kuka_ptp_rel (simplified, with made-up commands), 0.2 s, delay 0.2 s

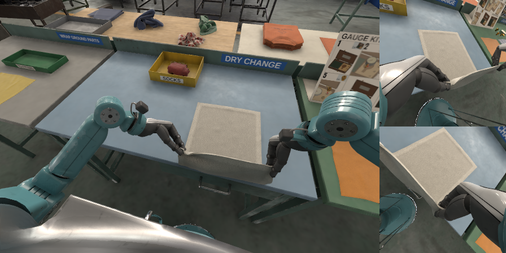R joints 61 46 -61 124 69 -97 61, 351 -161 969, -54 0 -84, 83 17 -53, 0, tips 16 35 126, 22 48 125, 5 47 126. L joints 10 33 -11 128 66 -84 62, 346 109 969, -39 -76 -51, -86 11 50, 0, tips 14 -37 126, 22 -50 126, 4 -51 126. Torso joints 347. Base. Head 15 53. Camera 126 20 1395, 58 16 -80, 26 -97 0

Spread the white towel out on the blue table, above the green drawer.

R: PTP_REL {A1 1.75, A2 -5.71, A3 -0.99, A4 -15.08, A5 0.48, A6 0.78, A7 -8.38}
R: GRIP(0.1)
L: PTP_REL {A1 6.65, A2 -2.60, A3 -2.83, A4 -12.32, A5 0.64, A6 -0.12, A7 -4.26}
L: SET_thumb({thumb_x 0.2, thumb_y -2.5, thumb_z -0.8})
L: SET_index({index_x -0.2, index_y 1.2, index_z -0.3})
